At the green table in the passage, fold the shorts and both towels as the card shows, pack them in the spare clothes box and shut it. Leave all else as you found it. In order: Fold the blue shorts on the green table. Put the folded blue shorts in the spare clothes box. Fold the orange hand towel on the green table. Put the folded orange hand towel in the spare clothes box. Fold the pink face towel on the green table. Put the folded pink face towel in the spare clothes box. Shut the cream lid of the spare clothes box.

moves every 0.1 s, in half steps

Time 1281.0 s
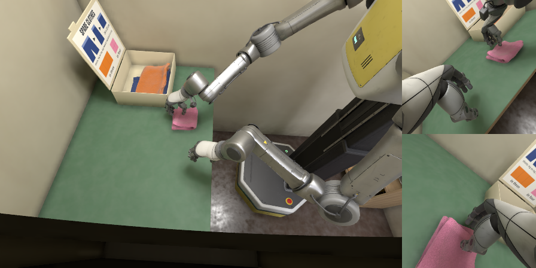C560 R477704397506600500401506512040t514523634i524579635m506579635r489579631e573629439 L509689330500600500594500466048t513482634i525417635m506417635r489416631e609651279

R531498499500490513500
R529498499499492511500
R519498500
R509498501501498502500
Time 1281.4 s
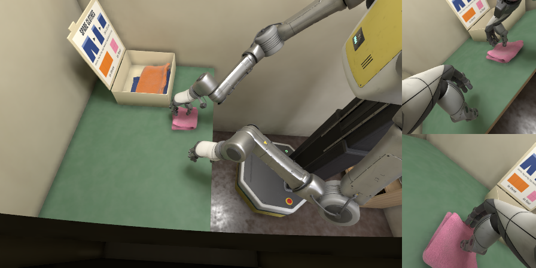C560 R482703397498600500400498506040t514523634i524579635m506579635r489579631e578633446 L509689330500600500594500466048t513482634i525417635m506417635r489416631e609651279

hold
hold
hold
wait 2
R501498502
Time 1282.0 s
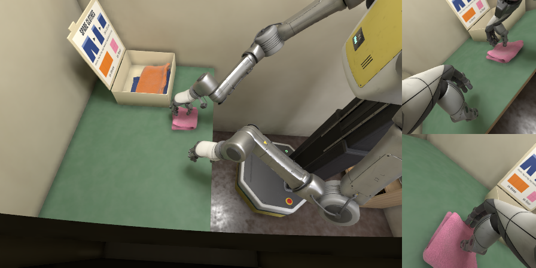C560 R482703397498600500400498506040t514523634i524579635m506579635r489579631e579633446 L509689330500600500594500466048t513482634i525417635m506417635r489416631e609651279

hold
hold
hold
R503504501
R503512501
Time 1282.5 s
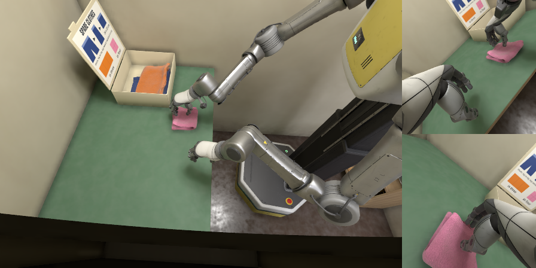C560 R481704397498600500400498506040t514523634i524579635m506579635r489579631e578633445 L509689330500600500594500466048t513482634i525417635m506417635r489416631e609651279

R504516501
R504516501
R503518501
R503518501
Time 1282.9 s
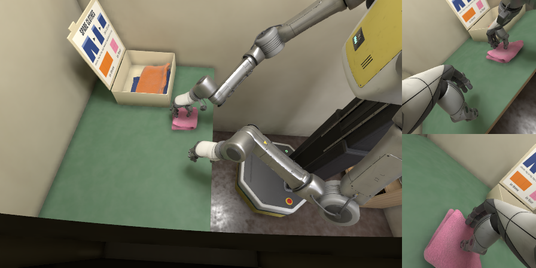C560 R482708397498600501400498506040t514523634i524579635m506579635r489579631e579634443 L509689330500600500594500466048t513482634i525417635m506417635r489416631e609651279

R503516501
R503512501
R503506501m500499500
hold
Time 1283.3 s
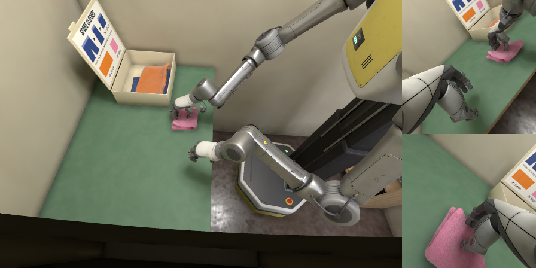C560 R482711397498600500400498506040t514523634i524579635m506579635r489579631e579634441 L509689330500600500594500466048t513482634i525417635m506417635r489416631e609651279

Ri501500501m501499500
hold
R504500501
R511500501
R519500500
